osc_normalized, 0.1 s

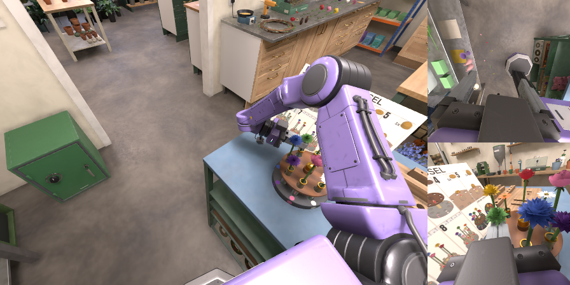R 385 -477 143, -70 -69 -17, -71 71 5, 6. L 374 453 442, 0 0 -100, 0 -100 0, 94. Base. Head -23 50. Camera 122 -30 636, 60 -25 -76, -38 -92 0

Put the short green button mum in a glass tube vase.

[-0.001, -0.005, -0.001, 0.000, 0.000, 0.000, 0.85, 0.000, 0.000, 0.000, 0.000, 0.000, 0.000, -1.00, 0.000, 0.000, 0.000, 0.000, 0.000]
